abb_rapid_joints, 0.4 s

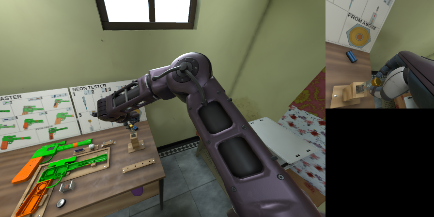R joints 119 -5 -124 87 87 -73 116, 526 76 175, 0 -1 -100, 90 -44 0, 10, tips 12 23 104, 13 56 106, 6 36 57, -9 34 50, -18 34 46. Torso joints 605. Base. Camera 137 -15 560, 79 -13 -61, -16 -99 0
MoveAbsJ [118.6,-5.2,-123.5,87.5,86.5,-72.5,116.3], vmax, fine, tool0;
g_MoveTo 10.5;
Set_thumb [11.9,22.9,104.4];
Set_index [13.1,56.0,105.7];
Set_middle [5.8,35.9,57.0];
Set_ring [-8.6,33.9,50.3];
Set_little [-18.4,33.9,45.7];
Set_torso [605.0];
Set_base [0.0,0.0,0.0];

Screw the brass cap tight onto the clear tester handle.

MoveAbsJ [113.6,11.6,-117.1,98.6,71.4,-51.7,77.6], vmax, fine, tool0;
g_MoveTo 9.9;
Set_thumb [12.0,22.6,104.5];
Set_index [13.1,55.1,105.7];
Set_middle [5.8,35.6,59.9];
Set_ring [-8.6,34.0,53.1];
Set_little [-17.5,33.1,49.0];
Set_base [-0.1,-0.1,0.0];
